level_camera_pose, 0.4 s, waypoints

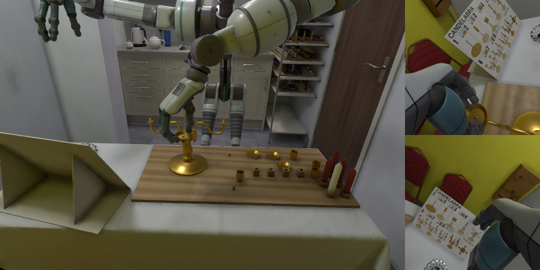R -469 79 900, 0 100 0, -16 0 -99, 119, tips 21 -14 152, 30 130 154, 6 130 155. L -63 339 677, 12 98 15, 77 -19 61, 35, tips 23 -29 153, 34 -85 154, 9 -85 153. Base. Camera 565, 1 46 89, 100 -1 0
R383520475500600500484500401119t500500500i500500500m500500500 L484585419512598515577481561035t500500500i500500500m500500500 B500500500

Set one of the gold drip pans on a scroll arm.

L484586419512598515577481561020t503474492i499511497m499509497
